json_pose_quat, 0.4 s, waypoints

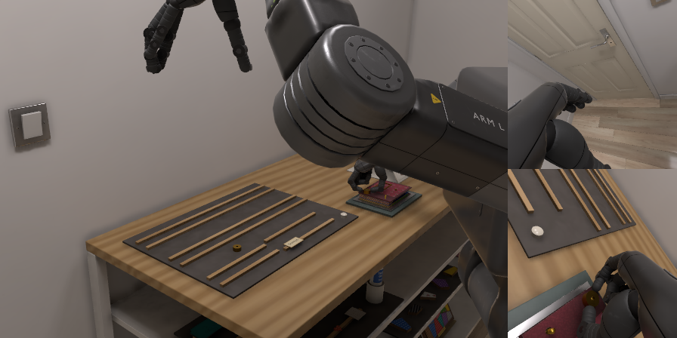R 130 -677 35, 0 0 -100, 100 -8 0, 11, tips 18 29 107, 18 65 108, 6 44 69, -10 41 62, -21 40 56. L 466 82 531, 0 0 -100, -100 0 0, 96, tips 15 12 123, 21 -106 124, 4 -106 125, -13 -107 122, -28 -104 102. Base. Camera 332 787 646, 8 -93 -35, -100 -9 0
{"right": {"position": [0.130, -0.677, 0.035], "rotation": [0.002, 0.734, 0.679, 0.001], "gripper": 0.011, "thumb": [0.018, 0.029, 0.107], "index": [0.018, 0.065, 0.108], "middle": [0.006, 0.044, 0.069], "ring": [-0.010, 0.041, 0.062], "little": [-0.021, 0.040, 0.056]}, "left": {"position": [0.466, 0.082, 0.531], "rotation": [0.001, 0.707, -0.707, 0.000], "gripper": 0.096, "thumb": [0.015, 0.012, 0.123], "index": [0.021, -0.106, 0.124], "middle": [0.004, -0.106, 0.125], "ring": [-0.013, -0.107, 0.122], "little": [-0.028, -0.104, 0.102]}, "base": [0.000, 0.000, 0.000]}

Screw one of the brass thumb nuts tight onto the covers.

{"right": {"position": [0.129, -0.678, 0.035], "rotation": [0.002, 0.734, 0.679, 0.000], "gripper": 0.003, "thumb": [0.007, 0.034, 0.106], "index": [0.028, 0.058, 0.108], "ring": [-0.010, 0.041, 0.060], "little": [-0.022, 0.040, 0.055]}, "left": {"position": [0.465, 0.082, 0.531], "rotation": [0.000, 0.707, -0.707, -0.001]}}
